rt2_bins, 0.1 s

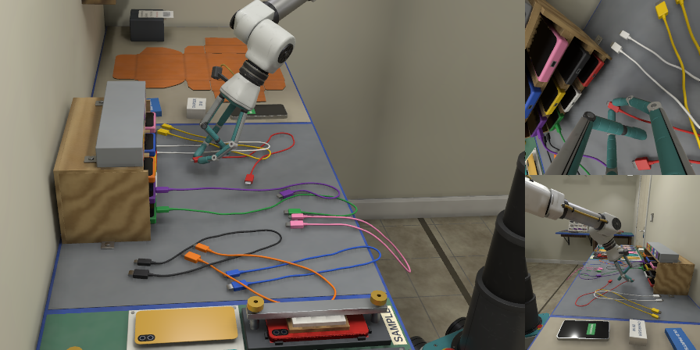R 610 -420 892, 55 -6 -83, -82 14 -55, 37, tips 0 53 155, 10 0 198, -10 4 197. Base. Camera 1139 751 1596, -44 -74 -50, -87 48 5

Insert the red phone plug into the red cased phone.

0 135 125 128 129 128 118 224 128 128 128 128 128 128 128 128 128 128 128 128
